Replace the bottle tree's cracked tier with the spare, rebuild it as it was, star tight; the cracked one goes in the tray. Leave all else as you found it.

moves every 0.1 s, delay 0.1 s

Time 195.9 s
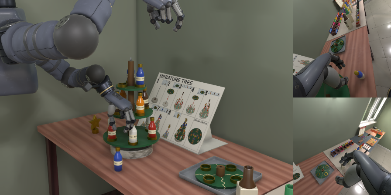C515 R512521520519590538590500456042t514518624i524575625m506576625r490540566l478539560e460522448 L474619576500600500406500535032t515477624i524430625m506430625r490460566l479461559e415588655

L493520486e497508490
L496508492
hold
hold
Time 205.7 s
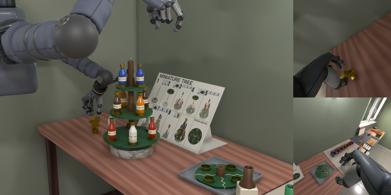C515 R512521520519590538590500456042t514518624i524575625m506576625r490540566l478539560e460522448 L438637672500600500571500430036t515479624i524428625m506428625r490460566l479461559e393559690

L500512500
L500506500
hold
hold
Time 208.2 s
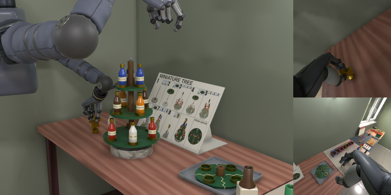C515 R512521520519590538590500456042t514518624i524575625m506576625r490540566l478539560e460522448 L438642672500600500571500430007t515467624i523445625m506445625r490460560l479460555e393562689

L500490500r500499497l500499498
L501479498500501501500
L507466491500506501500
L513455482500512500500r499499499l500499499
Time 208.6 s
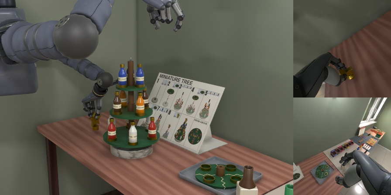C515 R512521520519590538590500456042t514518624i524575625m506576625r490540566l478539560e460522448 L438636671499600500570500428007t515467624i524445625m506445625r490459557l479459552e393561690

L518449476500518500500e516480501
L521448473500522500500e524471499
L522447473500525500500r500498499l500500499e527461498
L521447473500527500500e526458496
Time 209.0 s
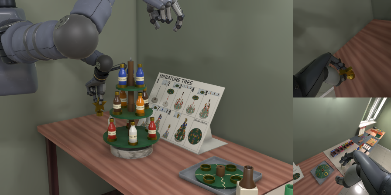C515 R512521520519590538590500456042t514518624i524575625m506576625r490540566l478539560e460522448 L446614661500600500547500412007t515467624i524445625m506445625r490458557l478458552e400552690

L521448473500529500500e524452494
Re500501500 L520448473499530500500e521441491
L520448474499530501500e515433489
L520449475500530500500e508431485
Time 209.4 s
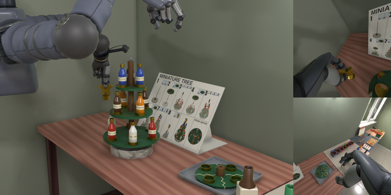C515 R512521520519590538590500456042t514518624i524575625m506576626r490540566l478539560e460522448 L455592649500600499505499400007t515467624i524445625m506445625r490457556l478458551e410530687

L521449475500530500500e501441486
L520448475500530500500e496458489
L521447475500530500500e494470492
L523447475500530500500e494475493
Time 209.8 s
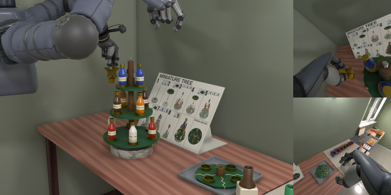C515 R512521520519590539590500456042t514518624i524575625m506576625r490540566l478539560e460522448 L464570638499600500461500408007t515467624i524445625m506445625r490457556l478458551e412506681

L525448473499528500500e498478490
L526450471499525500500
L527456471500521500500
L528464472500518499500
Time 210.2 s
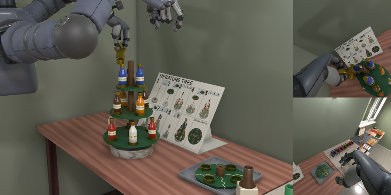C515 R512521520519590538590500456042t514518624i524575625m506576625r490540566l478539560e460522448 L474548626499600500429499430007t515467624i524445625m506445625r490457556l478458551e411496677

L524479479499512499500
L517492487499507500500
L509498494500503500500
hold
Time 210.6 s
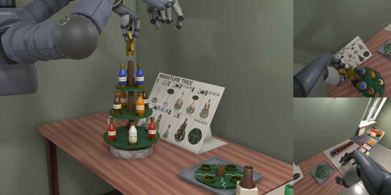C515 R512521520519590538590500456042t514518624i524575625m506576625r490540566l478539560e460522448 L484540618499600500418499442007t515467624i524445625m506445625r490457556l478458551e416494671

hold
hold
L499502501
L499505502
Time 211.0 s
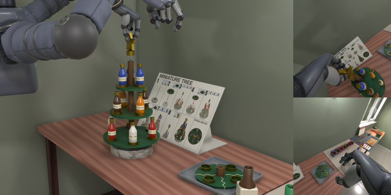C515 R512521520519590538590500456042t514518624i524575625m506576626r490540566l478539560e460522448 L484540618499600500418499442007t515467624i524445625m506445625r490457556l478458551e417493670

L500506502
L500504501
L500503500
L500504500
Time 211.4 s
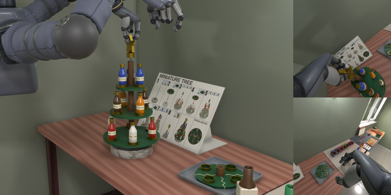C515 R512521520519590538590500456042t514518624i524575625m506576625r490540566l478539560e460522448 L484543619499600500418499442007t515467624i524445625m506445625r490457556l478458551e417495671

L500504500e499499500
L499504500
L499502500
hold
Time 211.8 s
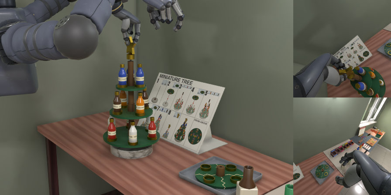C515 R512521520519590538590500456042t514518624i524575625m506576625r490540566l478539560e460522448 L484544619499600500418499442007t515467624i524445625m506445625r490457556l478458551e417495671

hold
L500502500
L500504499500502500500
L500503499500510500500
L500502499500520500500
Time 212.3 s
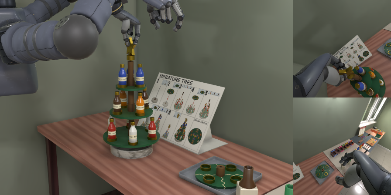C515 R512521520519590539590500456042t514518624i524575625m506576625r490540566l478539560e460522448 L484545619499600500418499443007t515467624i524445625m506445625r490457556l478458551e417495671

L499502499500532500500
L499502499500542500500e479519526
L499502499500547500500
L499502499500546500500
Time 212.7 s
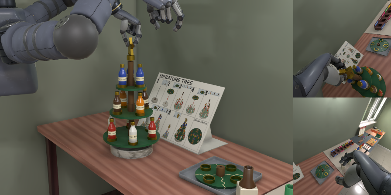C515 R512521520519590539590500456042t514518624i524575625m506576625r490540566l478539560e460522448 L484545618499600500403500474007t515467624i524444626m506445625r490457556l478458551e411501679

L499502499499538500500
L499502500499528500500
L499502500500516500500
hold
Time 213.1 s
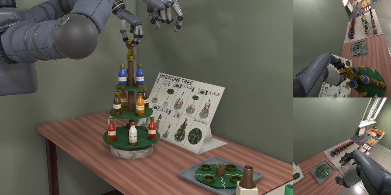C515 R512521520519590538590500456042t514518624i524575625m506576625r490540566l478539560e460522448 L484545618500600500407500537007t515467624i524444626m506445625r490457556l478458551e407509685

hold
hold
L500502500499500500500t500493498i499504499m500503499
L501502500t500501500i500501500m500501500
L501502502t500501500i500498500m500498500
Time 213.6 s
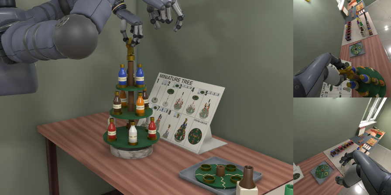C515 R512521520519590539590500456042t514518624i524575625m506576626r490540566l478539560e460522448 L484545618500600500409500542007t515467624i524444626m506445625r490457556l478458551e407510686

L502502503t500502500i500497500m500497500
L502501506t500503500i500496500m500496500
L502500508t500507500i500490500m500490500r500501502l500501501e495498502
L501500509t500515500i500483500m500483500r500504504l501503503
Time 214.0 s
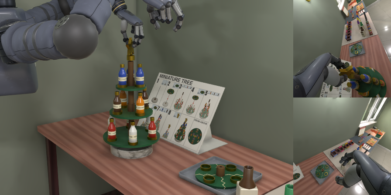C515 R512521520519590539590500456042t514518624i524575625m506576625r490540566l478539560e460522448 L485546619500600500409500542014t515470624i524441626m506442625r490457556l478458551e407511686

L500500508t500521500i499483500m500482500r500501505l501502505
L501500505t500517500i500481500m500481500r500501503
L504500503t500508500r500500502
L512500502t500502500r500500502l500500502
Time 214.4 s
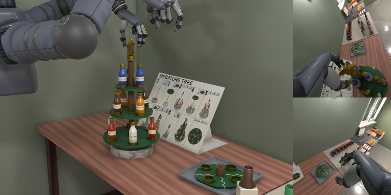C515 R512521520519590538590500456042t514518624i524575625m506576625r490540566l478539560e460522448 L485546622500600500409500542055t515490624i524420626m506420625r490459561l478461555e405511687

L520500500m501498500r500500502
L527500491r500500502l500500502
L528500480500499500500r500500502
L518500471r500500502l501500502
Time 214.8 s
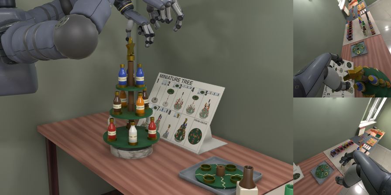C515 R512521520519590538590500456042t514518624i524575625m506576626r490540566l478539560e460522448 L493546622500600500409500542065t515494624i524414626m506414625r490459563l478461557e411511684

L503500466500499499500r500500502e516491485
L486499470e503490494
L473500481t505499500e493492502
L469500499500499500500t505500500
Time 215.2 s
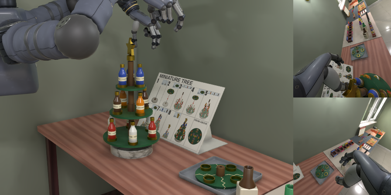C515 R513521520519590538590500456042t514518624i524575625m506576625r490540566l478539560e460522448 L497546611500600500409500541064t511493624i524414626m507414625r490459565l479461559e418508678

L473500515t504502500
L486500528499499500500
L500501533t500503500
L516501528500499500500t498504500
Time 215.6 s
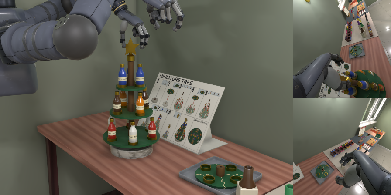C515 R512521520519590539590500456042t514518624i524575625m506576625r490540566l478539560e460522448 L486546613501600500408501540061t518490624i524414626m507414625r490459566l479461559e410509683

L528501517t497503500
L532500500t496501500
L529500484500499500500t496499500e525494481
L517500472t497497500
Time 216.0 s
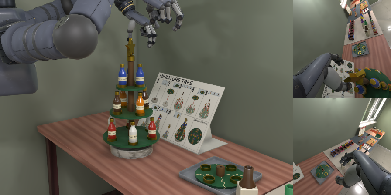C515 R512521520519590538590500456042t514518624i524575625m506576625r490540566l478539560e460522448 L495546621500600499408501539067t517496624i524414626m507414625r490459566l479461559e413511682

L501500467t499496500
L484499472t501496500
L472499483500499500500t503497501
L468500501
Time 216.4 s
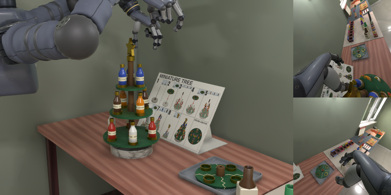C515 R513521520519590538590500456042t514518624i524575625m506576625r490540566l478539560e460522448 L497547609500600500408500538064t512493624i524414626m507414625r490459566l479461559e419508677

L470500516500499500500t503501500e475499518
L483501528500499500500t502503500e475502518
L498501533
L515501529t499504500
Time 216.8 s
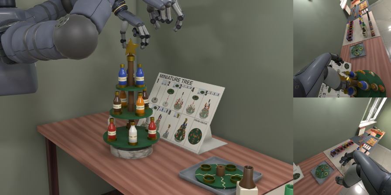C515 R512521520519590539590500456042t514518624i524575625m506576625r490540566l478539560e460522448 L486546614501600500407501537061t517490625i524414626m507414625r490459566l479461559e410508683

L528500519500499500500t498503499
L533500501
L530500485t497499500
L517500472t498497500
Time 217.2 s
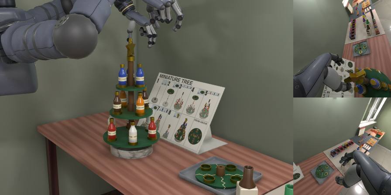C515 R512521520519590538590500456042t514518624i524575625m506576625r490540566l478539560e460522448 L495547622500600499407500536067t516496624i524414626m507414625r490459566l479461559e412510682

L502500467500499500500t499496500e515489484
L484500472t501495500e503489493
L472499482t502496500
L467500499500499500500t503499501
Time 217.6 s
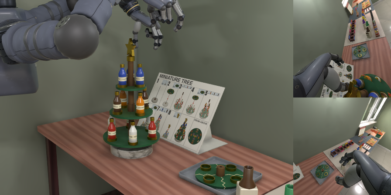C515 R513521520519590538590500456042t514518624i524575625m506576625r490540566l478539560e460522448 L497547610500600500406500535064t512492624i524414626m507414625r490459566l479461559e418507677

L470500515t503501501
L482500528500499500500t503503500
L497501533t501504500
L515501529500499500500t499504500
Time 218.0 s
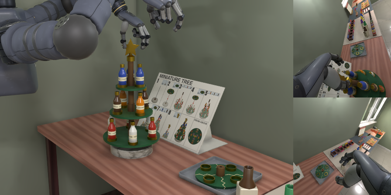C515 R512521520519590539590500456042t514518624i524575625m506576625r490540566l478539560e460522448 L486547614501600500406501534060t517489625i524414626m507414625r490459566l479461559e410508683

L528500519t498504500e507503497
L533501502t497502500e519497487
L530501486
L518500473500499500500t497497500
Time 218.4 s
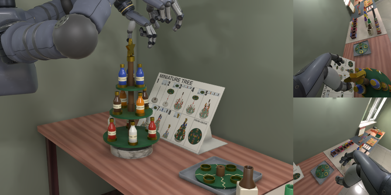C515 R512521520519590538590500456042t514518624i524575625m506576626r490540566l478539560e460522448 L495547622500600499406500533068t517496624i524414626m507414625r490459566l479461559e412509682

L503499467t499496500
L486499472t501495500
L473500481
L467500498500499500500t503498500
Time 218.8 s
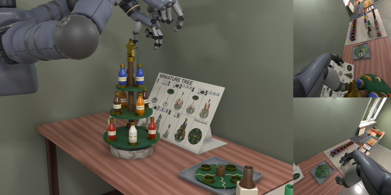C515 R513521520519590538590500456042t514518624i524575625m506576625r490540566l478539560e460522448 L497547610500600500405500533064t512493624i524414626m507414625r490459566l479461559e419507676

L469500513500498500500t503501500e476498517
L480500525t503502500e475500517
L492501528t501503500
L502501524t499504500
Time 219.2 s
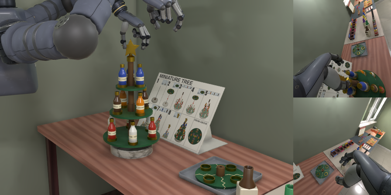C515 R512521520519590539590500456042t514518624i524575625m506576625r490540566l478539560e460522448 L486547613501600500405501531061t517489624i524414626m507414625r490459566l479461559e410507682

L507500517
L504500508t497503500
L498500501
Lt496500500
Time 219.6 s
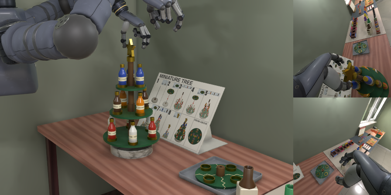C515 R512521520519590538590500456042t514518624i524575625m506576625r490540566l478539560e460522448 L487547621500600499405500531065t518493624i524414626m507414625r490459566l479461559e407509685

Lt498499500
L499500500t500499500
Lt501499500
Lt501496500i500502500m500504500
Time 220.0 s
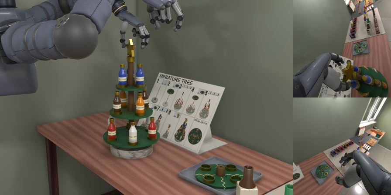C515 R512521520519590538590500456042t514518624i524575625m506576625r490540566l478539560e460522448 L486547621500600500405500531065t514494624i524414626m507414625r490459566l479461559e406509685

Lt500488500i500510500m500512500
L498500499t500488500i500510500m500512500
Lt500502500i500511500m500505500
L499499500m500504500
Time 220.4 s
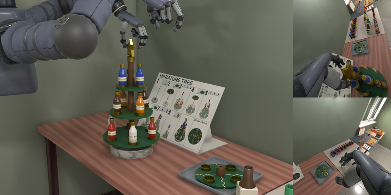C515 R512521520519590539590500456042t514518624i524575625m506576625r490540566l478539560e460522448 L485547620500600500405500531047t515486625i524423626m507425625r490459566l479461559e406509685

L499500500t500497499i499501499m500502499
L498500499500499500500t500487499i499502499m500505499r500500498l500499498
L497500499t500497500i500501500m500501500r500500501l500500501
L497499499t500499500i501500500l500500501
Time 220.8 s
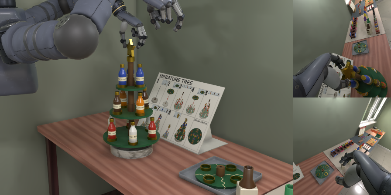C515 R512521520519590538590500456042t514518624i524575625m506576625r490540566l478539560e460522448 L485547620500600500405500530039t516483624i523428625m507429625r490459565l479461558e406509686

L498500499t500494500i500503500m500502500r500501500l501500500
L499500499500501500500t500487498i499506499m499505499r500500497l501500497
L499500500500507500500t500497500i500499500m500499500r500501500l500501500
L499500500500514500500r500500501l500500501
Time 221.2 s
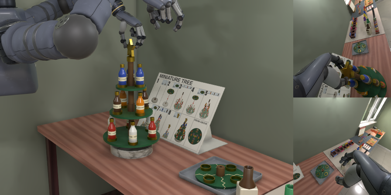C515 R512521520519590539590500456042t514518624i524575625m506576626r490540566l478539560e460522448 L484547620500600500405500532030t516477624i523432625m506432625r490460564l479461558e406508686

L501500500500523500500t499502501
L502500499500530500500
L502500499500532500500t498500500
L502501499500533500500t497500500e512512496
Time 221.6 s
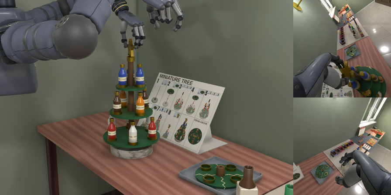C515 R512521520519590539590500456042t514518624i524575625m506576625r490540566l478539560e460522448 L484547619500600500422500563037t517480625i524427625m507428625r490460566l479461559e407513687

L501501499500534500500
L501500499500534500500
L501500499500533500500t496499499i500501500
L501501499500532500500t496498499
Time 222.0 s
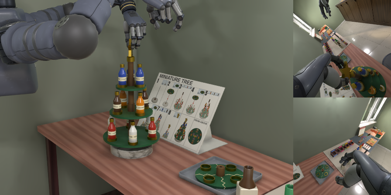C515 R512521520519590538590500456042t514518624i524575625m506576625r490540566l478539560e460522448 L484547619500600500461500592037t517480625i523427625m507428625r490460566l479461559e413519684

L501500499500527500500e518503487
L500500499500520500500t495498499
L500500499501511499500
Lt496498500
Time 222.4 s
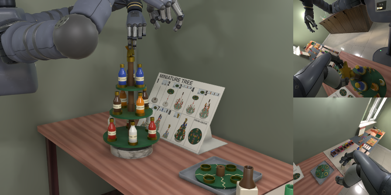C515 R512521520519590539590500456042t514518624i524575625m506576625r490540566l478539560e460522448 L485547618500600499495501600038t517480624i523427625m507428625r490460566l479461559e420521679

Lt498494500i500503500m500502500r500500499l500500499
Lt498490498i500505499m500504499r500500497l500500497
L500500500500499500500t498492498i500504499m500503499r500500498l500500498
L500500500500494500500t499498500i500501500m500499500r500500501l500500501
